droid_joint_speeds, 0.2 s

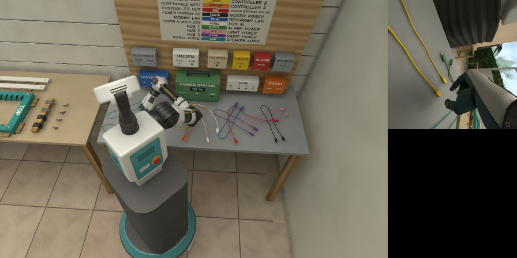R joints 10 42 100 94 -97 -125, 408 -277 875, 44 40 -80, -65 76 2, 12, tips 15 28 125, 15 66 126, 6 44 74, -10 40 66, -21 39 59. Torso joints 373. Base. Camera -625 233 2168, 44 -41 -80, -66 -75 1

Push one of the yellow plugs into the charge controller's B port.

[-0.41, 0.27, -0.03, 0.49, 0.76, -0.64, 0.87, 0.000, 0.000, 0.000, 0.000, 0.000, 0.000, 0.000, 0.000, 0.000, 0.000, 0.000, 0.000, 0.000, 0.000, 0.000, 0.000, 0.000, 0.000, 0.00]
